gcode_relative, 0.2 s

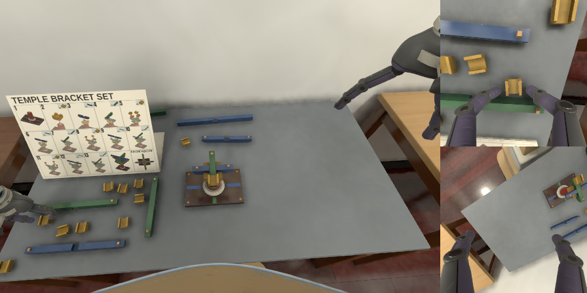R 353 -292 422, 0 0 -100, 49 87 -1, 126, tips 0 -74 146, 0 74 147. L 287 559 37, 0 0 -100, -19 98 0, 42, tips 0 29 146, 0 -29 147. Base. Head 0 54. Camera 89 2 702, 58 0 -82, 0 -100 0

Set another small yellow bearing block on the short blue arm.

T2 G91 G1 X0.1 Y-0.1 Z-9.9 A0.0 B0.0 C0.0 S40.1
T2 M100 (thumb) 0.0 -3.0 0.0
T2 M100 (index) 0.0 2.6 0.0
